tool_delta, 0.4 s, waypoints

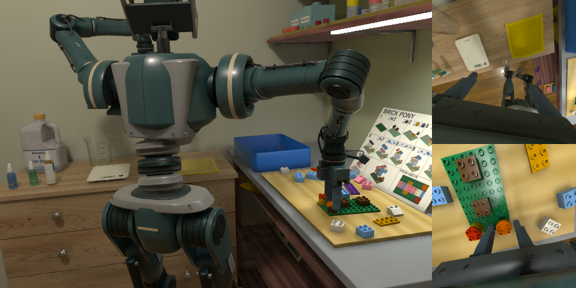R 331 416 966, 1 100 -1, 11 -1 -99, 41. L -282 63 1444, 0 100 0, 95 0 -32, 110. Base. Camera 465, -1 23 97, 100 4 0

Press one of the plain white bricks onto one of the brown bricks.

R500502485500500498500 L500500500 B500500500
